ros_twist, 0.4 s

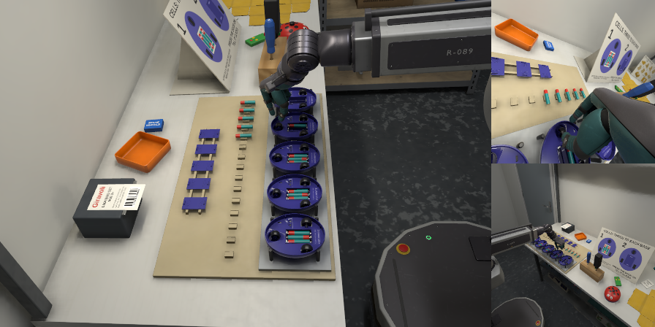R 611 -100 88, -7 7 -100, 65 -76 -10, 7, tips 15 29 122, 15 65 123, 6 36 86, -9 31 78, -18 32 70. Base. Camera 546 790 778, 13 -71 -69, -99 -8 -10

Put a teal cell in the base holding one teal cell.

twist: {linear: {x: 0.109, y: 0.003, z: -0.006}, angular: {x: -0.04, y: -0.05, z: 1.72}}
gripper: {position: 0.009}
thumb: {thumb_x: 0.000, thumb_y: -0.002, thumb_z: 0.000}
index: {index_x: 0.001, index_y: 0.002, index_z: 0.000}
middle: {middle_x: 0.002, middle_y: 0.000, middle_z: 0.000}
ring: {ring_x: 0.002, ring_y: 0.002, ring_z: 0.003}
little: {little_x: 0.000, little_y: -0.001, little_z: 0.003}
cmd_vel: {linear: {x: 0.000, y: 0.000}, angular: {z: 0.000}}
